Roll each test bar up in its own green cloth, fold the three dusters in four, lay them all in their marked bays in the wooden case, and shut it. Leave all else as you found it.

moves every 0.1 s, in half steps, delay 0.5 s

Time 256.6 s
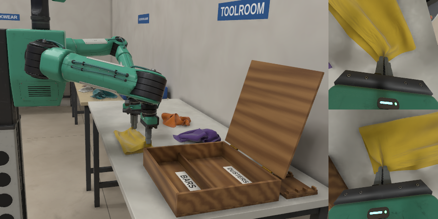C514 R480630590499600500466500594002e483548500 L460630642501600500410501543003e426528717

R504504498 L500504504
R510512499 L505510506
R516516501 L509516505
R518518502 L511516507
R516516501 L509514507
R510510499500500498511 L505510506500500500510
R506504495 L500504502
L498498500
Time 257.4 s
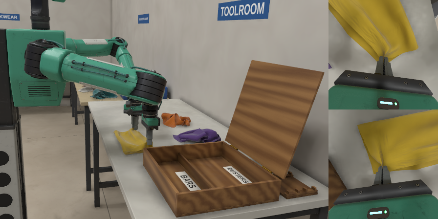C514 R481631590499600500466499594002e483549501 L461632643501600500410501543003e427529716

hold
R496498500498500500513 L498498498502500500511
hold
R498496500500500500514 L498498500500500500512
hold
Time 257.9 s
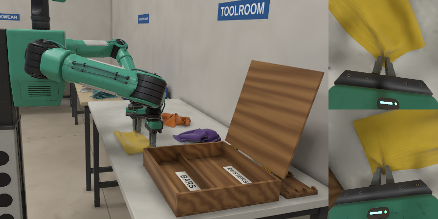C514 R485635591500600500466500594013e483551502 L464635644501600499410501543013e427532716

R498496498 L498496500
R498490498 L498488500500498500500
R500482498500500500504 L498480502500496500504
R498470498 L500470504500494500500
R498462498e504476498 L500462504500492500500
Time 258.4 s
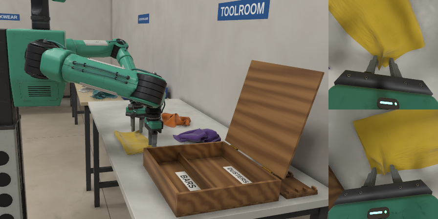C514 R485635591500600500466500594040e483550502 L464635644500600500410500543036e428532715

R498458498 L501460506500490500500
R498460498 L499462508500490500500
R494462501 L501464508500488500500
R488464503500500500503 L501468506500484500503
R480462504 L503470508500480500500e493480507
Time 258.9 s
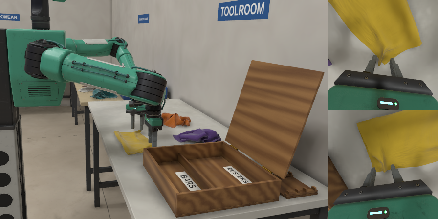C514 R485630590500600500466500594044e483549501 L464630644500600500408500540040e426529717

R472460504 L501470510500476500500
R466460507 L501470510500472500500
R461464510 L501470510500470500500
R461464510 L503470512500468500500
R461464510 L503472512500466500500
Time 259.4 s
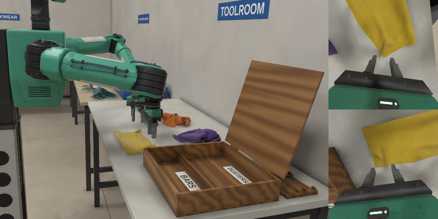C514 R483620590500600500466500594047e483543500 L465621646500600500404500528043e423525719

R461468508 L503472510500466500500
R464472507500500500503 L501474510500466500500
R472478504 L501476510500468500500e492484503
R478482504e503488510 L503478510500470500500
R486488501 L503478508500472500500
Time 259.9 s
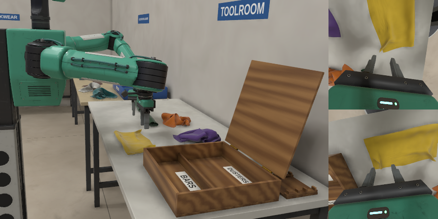C514 R474610592500600500466500594047e484539501 L466613649500600500400500501043e420520722

L501482508500476500500
L499486506500480500500
L500488504500486500500
L500492500500492500500
hold
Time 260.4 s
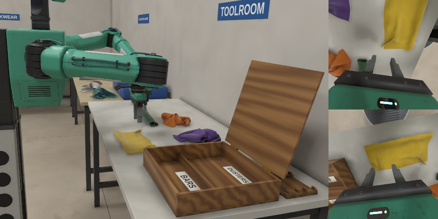C514 R467604594500600500466500594050e485536504 L467607652500600500404500471043e418516723

hold
L498498500
R496500500500500500503 L498498500500500500503
R488510505502500498500 L499502494500492502500
R481520512502498496504 L503506488500482502503
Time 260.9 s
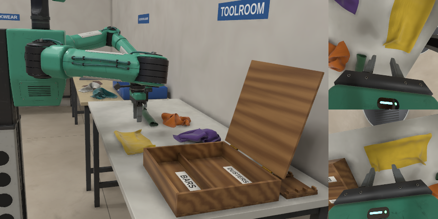C514 R467604594500600500466500594050e485535504 L467604653500600500409500458043e416515724

R471528515501498494500 L507508483500476502500
R467534517503498492500 L509508483500472504503
R464538519505498490500 L506510481500468504500
R460540522503498490505 L506512479500466504503
R460540522503498490500 L508512477500464504500
R460538522503498492500 L510512477500464504503
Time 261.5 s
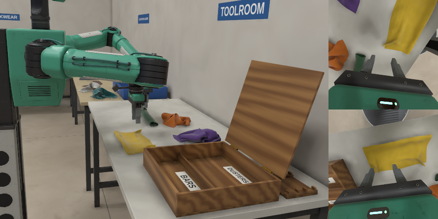C514 R465606595501600501466500594054e485536506 L468605652499600500412499452049e418515723

R464536519503498492500 L510512475500462504500
R467532517503498494505e499522538 L508514473500462504503
R473526512503498494500 L508514473500462504500e526508472
R479518510504498496500 L508514473500464504503
R486510505 L508512473500464504500
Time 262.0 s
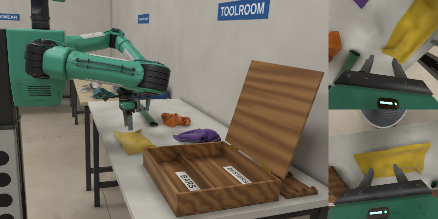C514 R456617601510599503464500593059e486544515 L470608647495600500430496429055e423517718

L505514471500466504500
L503514472500468504500
L503516468502468504500
L503516466503466506500
L501518462503464506500
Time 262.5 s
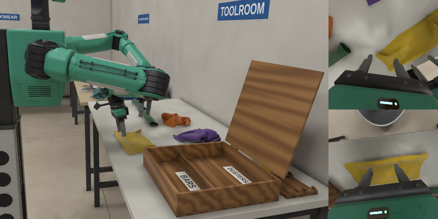C514 R448625605516599506462500593064e486550524 L473612641492600498459495409064e429519712

L499520462502466504500
L499520462502466504500
L499518462503466506500
L499518462503468506500
L499516464502472504500e521508464
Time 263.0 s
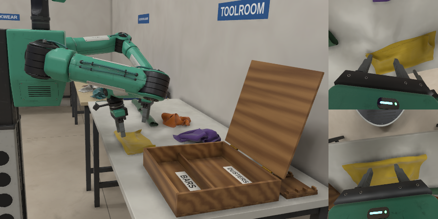C514 R447625605516599507462500593064e486551524 L475616633488599496490495401064e435523706

L499514468502476502500e517504468
L498510476502480502500e510510481
L496508482502486502500
L499504490500492502500
hold
